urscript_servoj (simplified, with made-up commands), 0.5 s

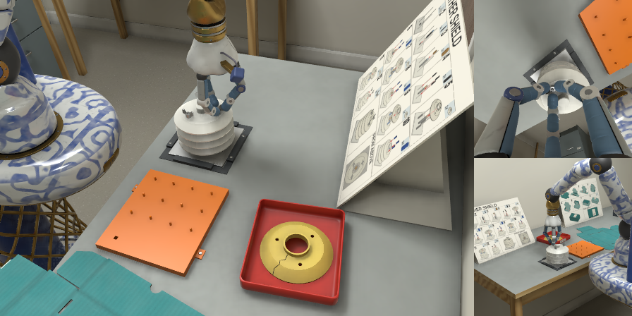R joints -58 22 -44 114 20 51 163, 435 144 109, 0 0 -100, -94 -35 0, 12, tips 0 -15 146, 14 3 145, -12 6 146. Torso joints 526. Base. Camera 729 -473 614, -28 67 -69, 94 34 -6
servoj([-1.0130, 0.3925, -0.7701, 1.9923, 0.3449, 0.8909, 2.8433])
rq_move(234)
set_thumb([0.000, -0.015, 0.146])
set_index([0.014, 0.003, 0.145])
set_middle([-0.012, 0.006, 0.146])
set_torso([0.526])
set_base([0.000, 0.000, 0.0000])

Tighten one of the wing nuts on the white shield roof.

servoj([-0.8456, 0.3290, -0.5553, 1.9896, 0.2189, 0.8786, 1.9721])
rq_move(216)
set_thumb([0.000, -0.018, 0.147])
set_index([0.016, 0.010, 0.147])
set_middle([-0.016, 0.009, 0.147])
set_base([0.000, 0.000, 0.0001])
